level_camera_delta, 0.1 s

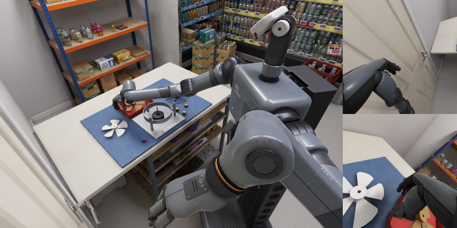R -380 847 1061, -1 100 -1, -84 0 54, 42, tips 16 18 123, 26 76 125, 6 77 125, -13 40 67. L 6 421 187, 0 100 0, 99 0 13, 96, tips 17 13 122, 29 -106 123, 6 -107 125, -18 -107 121. Base. Camera 946, -3 65 76, 100 5 0

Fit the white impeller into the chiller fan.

R481501447500502500501t500500500i500501500m500500500r500500499 L500500500
